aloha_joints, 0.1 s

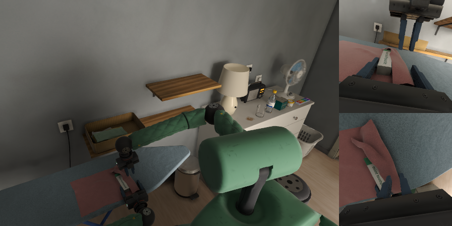R joints 90 19 -102 101 -94 84 82, 705 71 46, 0 -10 -100, 0 -100 10, 22. L joints 47 43 -93 125 -46 -85 -83, 660 93 -3, 100 0 1, 0 -100 0, 88. Torso joints 727. Base. Camera -119 344 975, 72 -45 -53, -50 -86 4
[0.822, 0.744, -1.616, 2.173, -0.797, -1.490, -1.452, 0.80, 1.562, 0.340, -1.781, 1.769, -1.643, 1.460, 1.437, 0.20, 0.727, 0.000, 0.000, 0.000]

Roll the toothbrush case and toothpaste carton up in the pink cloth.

[0.823, 0.743, -1.611, 2.172, -0.789, -1.489, -1.453, 0.80, 1.562, 0.340, -1.781, 1.770, -1.643, 1.460, 1.437, 0.20, 0.727, 0.000, 0.000, 0.000]
